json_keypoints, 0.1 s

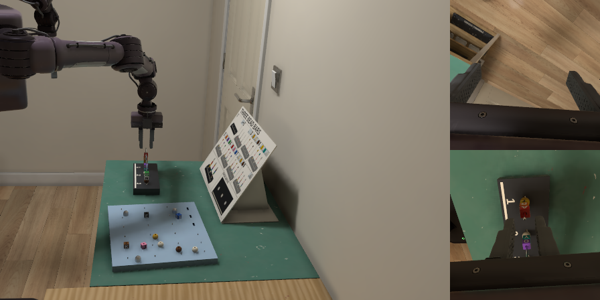R 562 -19 121, 0 0 -100, 90 -43 0, 25. L 351 375 319, 0 0 -100, 0 100 0, 110. Base. Camera -267 -1477 764, 59 72 -36, 79 -61 8
{"right": {"points": [561.3, -19.1, 241.3, 541.2, -9.5, 121.2, 581.9, -29.2, 121.4]}, "left": {"points": [350.8, 375.0, 439.4, 350.5, 439.7, 319.2, 350.5, 309.7, 319.5]}, "base": [0.0, 0.0, 0.000]}

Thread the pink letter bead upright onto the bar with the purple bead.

{"right": {"points": [547.4, -44.8, 261.6, 527.9, -34.0, 141.5, 567.2, -56.5, 141.6]}, "left": {"points": [350.6, 374.4, 439.5, 350.5, 439.3, 319.5, 350.5, 309.3, 319.6]}, "base": [-0.1, -0.2, 0.000]}
